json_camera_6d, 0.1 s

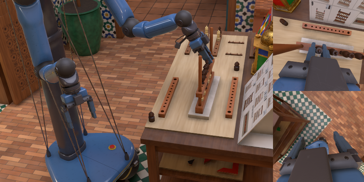R -217 115 1524, 24 92 32, -84 36 -41, 94. L 329 -142 1732, 56 77 31, -32 55 -77, 22. Base. Camera 1890, -8 -83 -55
{"right": {"position": [-0.217, 0.115, 1.524], "rotation": [0.491, 0.169, -0.855, -0.837, 0.362, -0.410], "gripper": 0.094}, "left": {"position": [0.329, -0.142, 1.732], "rotation": [0.763, -0.334, -0.553, -0.319, 0.549, -0.772], "gripper": 0.022}, "base": [0.000, 0.000, 0.000]}

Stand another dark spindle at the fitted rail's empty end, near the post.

{"right": {"position": [-0.217, 0.115, 1.524], "rotation": [0.491, 0.169, -0.855, -0.837, 0.362, -0.410], "gripper": 0.094}, "left": {"position": [0.330, -0.134, 1.737], "rotation": [0.763, -0.337, -0.552, -0.319, 0.547, -0.774], "gripper": 0.000}, "base": [0.000, 0.000, 0.000]}
